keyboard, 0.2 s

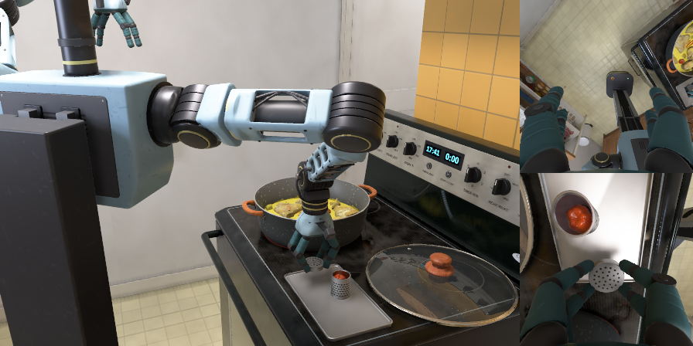R 117 566 939, 0 100 0, -95 0 -31, 32, tips 19 -24 130, 19 25 131, -19 24 130, -19 -24 130. L -410 74 1311, 0 100 0, 94 0 -34, 112, tips 19 66 131, 19 -66 131, -19 -66 131, -19 66 131. Base. Camera 1535, -1 34 94, 100 2 0

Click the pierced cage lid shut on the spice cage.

R> d15 r23 s15 x15
